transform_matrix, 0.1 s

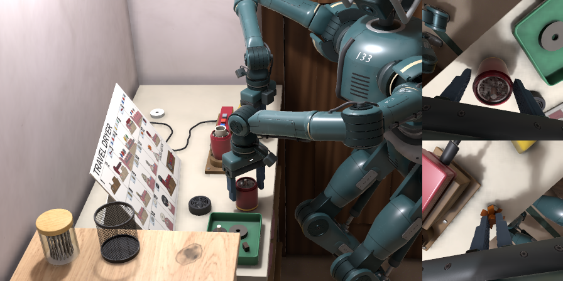R 352 -125 55, 0 -1 -100, -85 -52 0, 13. L 495 171 48, 0 -1 -100, 97 25 0, 74. Base. Camera 914 1492 1077, -21 -82 -53, -96 29 -7
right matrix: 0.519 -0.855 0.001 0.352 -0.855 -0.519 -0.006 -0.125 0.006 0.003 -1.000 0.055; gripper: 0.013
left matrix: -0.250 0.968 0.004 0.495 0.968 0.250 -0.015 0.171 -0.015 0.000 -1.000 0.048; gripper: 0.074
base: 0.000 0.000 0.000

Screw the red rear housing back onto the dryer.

right matrix: 0.519 -0.855 0.001 0.352 -0.855 -0.519 -0.006 -0.125 0.005 0.002 -1.000 0.055; gripper: 0.007
left matrix: -0.250 0.968 0.004 0.495 0.968 0.250 -0.014 0.171 -0.015 0.000 -1.000 0.048; gripper: 0.048
